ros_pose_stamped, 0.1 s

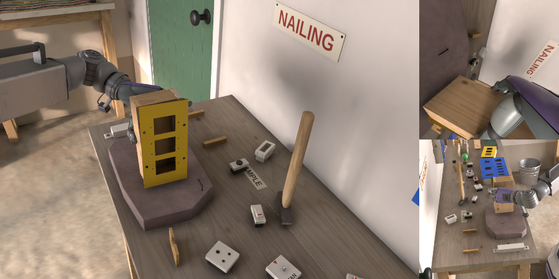R 660 190 154, -6 -93 -35, 100 -6 -2, 92, tips 16 -11 122, 21 98 121, 5 95 124, -12 97 121, -30 118 85. Base. Camera 481 -378 601, 37 70 -62, 90 -44 3
pose: {position: {x: 0.6600, y: 0.1904, z: 0.1535}, orientation: {x: 0.593, y: 0.569, z: -0.420, w: 0.384}}
gripper: {position: 0.0925}
thumb: {thumb_x: 0.0163, thumb_y: -0.0109, thumb_z: 0.1215}
index: {index_x: 0.0214, index_y: 0.0983, index_z: 0.1206}
middle: {middle_x: 0.0050, middle_y: 0.0949, middle_z: 0.1237}
ring: {ring_x: -0.0119, ring_y: 0.0971, ring_z: 0.1206}
little: {little_x: -0.0300, little_y: 0.1176, little_z: 0.0849}
base: {forward: 0.0000, left: 0.0000, turn_left: 0.000}

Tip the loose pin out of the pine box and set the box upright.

pose: {position: {x: 0.6599, y: 0.1903, z: 0.1510}, orientation: {x: 0.593, y: 0.569, z: -0.420, w: 0.384}}
gripper: {position: 0.0773}
thumb: {thumb_x: 0.0128, thumb_y: 0.0122, thumb_z: 0.1228}
index: {index_x: 0.0205, index_y: 0.0781, index_z: 0.1233}
middle: {middle_x: 0.0054, middle_y: 0.0797, middle_z: 0.1233}
ring: {ring_x: -0.0114, ring_y: 0.0950, ring_z: 0.1210}
little: {little_x: -0.0302, little_y: 0.1179, little_z: 0.0846}
